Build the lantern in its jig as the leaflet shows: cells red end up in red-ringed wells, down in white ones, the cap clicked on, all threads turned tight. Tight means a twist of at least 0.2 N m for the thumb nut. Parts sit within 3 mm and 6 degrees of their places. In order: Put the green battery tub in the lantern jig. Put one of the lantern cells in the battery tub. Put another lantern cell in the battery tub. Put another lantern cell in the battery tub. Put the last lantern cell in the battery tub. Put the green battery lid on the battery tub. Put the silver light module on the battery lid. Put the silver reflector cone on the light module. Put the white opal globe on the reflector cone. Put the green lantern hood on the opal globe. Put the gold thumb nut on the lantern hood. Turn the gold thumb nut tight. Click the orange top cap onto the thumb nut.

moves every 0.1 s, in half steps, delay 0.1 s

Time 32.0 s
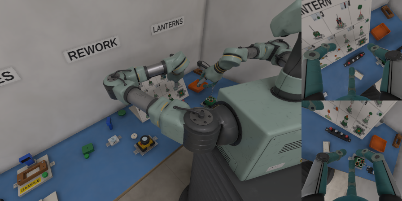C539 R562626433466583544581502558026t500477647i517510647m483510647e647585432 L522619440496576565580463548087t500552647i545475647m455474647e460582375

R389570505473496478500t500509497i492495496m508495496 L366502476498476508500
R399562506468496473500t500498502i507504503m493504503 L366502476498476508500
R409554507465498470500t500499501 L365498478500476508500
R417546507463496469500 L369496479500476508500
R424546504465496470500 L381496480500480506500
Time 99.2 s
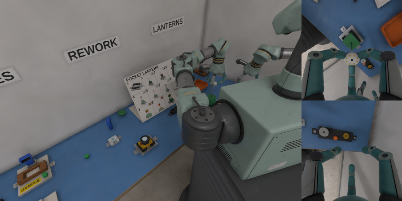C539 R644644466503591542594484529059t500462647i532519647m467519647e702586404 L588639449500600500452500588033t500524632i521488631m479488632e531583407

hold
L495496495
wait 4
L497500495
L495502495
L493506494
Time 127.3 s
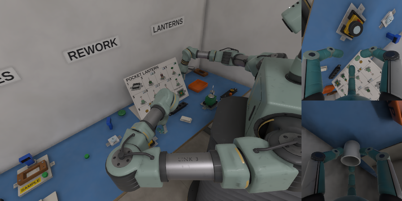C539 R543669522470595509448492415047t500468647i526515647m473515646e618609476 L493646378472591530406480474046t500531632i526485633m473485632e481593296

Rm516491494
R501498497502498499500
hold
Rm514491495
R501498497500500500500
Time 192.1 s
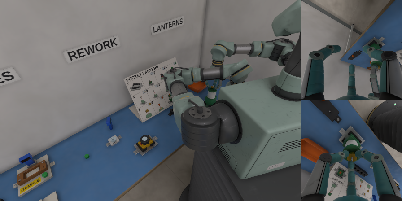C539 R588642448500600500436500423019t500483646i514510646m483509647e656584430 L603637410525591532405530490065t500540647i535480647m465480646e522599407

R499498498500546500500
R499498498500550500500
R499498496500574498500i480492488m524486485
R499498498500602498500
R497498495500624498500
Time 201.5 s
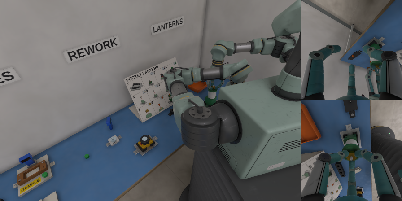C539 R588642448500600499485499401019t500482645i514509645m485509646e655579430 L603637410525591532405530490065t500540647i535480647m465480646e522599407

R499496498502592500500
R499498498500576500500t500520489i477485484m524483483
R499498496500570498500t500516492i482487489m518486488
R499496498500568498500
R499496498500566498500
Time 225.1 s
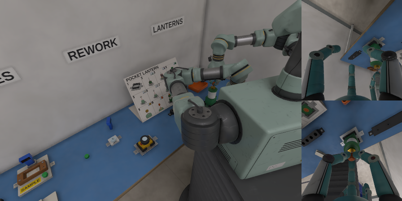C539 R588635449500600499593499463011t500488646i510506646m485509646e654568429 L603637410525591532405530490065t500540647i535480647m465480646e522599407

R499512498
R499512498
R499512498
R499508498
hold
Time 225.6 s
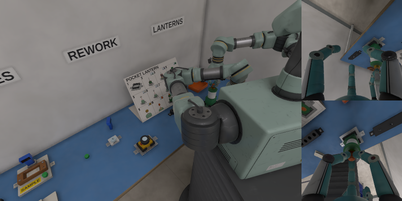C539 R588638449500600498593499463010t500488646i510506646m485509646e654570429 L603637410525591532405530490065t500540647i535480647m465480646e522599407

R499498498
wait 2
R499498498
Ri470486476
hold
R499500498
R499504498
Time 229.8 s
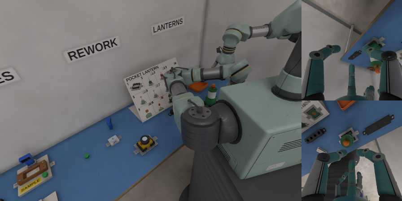C539 R596619444496599513593508464029t500478647i519511647m480511646e665560424 L603637409526591532405530490065t500540647i535480647m465480646e522599407

R574420442539500510500
R572424444539500510500
R559436453533500508500
R546450464525500506500
R526470478
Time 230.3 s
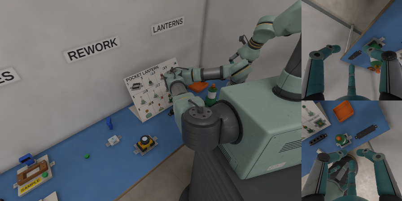C539 R611604434490591540592524469029t500478647i520511647m480511646e685552411 L603637409525591532405530490065t500540647i535480647m465480646e522599407

R511484488506500500500
hold
hold
hold
hold
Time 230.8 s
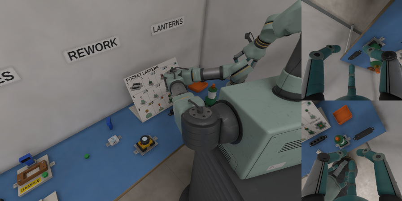C539 R613601433489589544592526470029t500478647i520511647m480511646e689551407 L603637410525591532405530490065t500540647i535480647m465480646e522599407

hold
hold
hold
hold
hold
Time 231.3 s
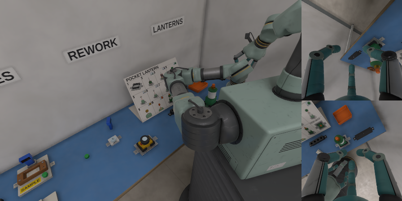C539 R613601432489589544592526470029t500478647i520511647m480511646e689551407 L603637410525591532405530490065t500540647i535480647m465480646e522599407

hold
hold
hold
hold
hold
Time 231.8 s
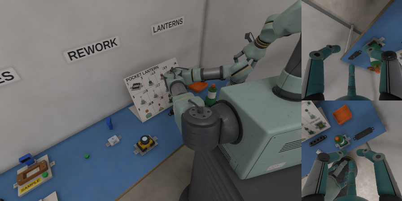C539 R613601432489589544592525470029t500478647i520511647m480511646e689551407 L603637410525591532405530490065t500540647i535480647m465480646e522599407

done
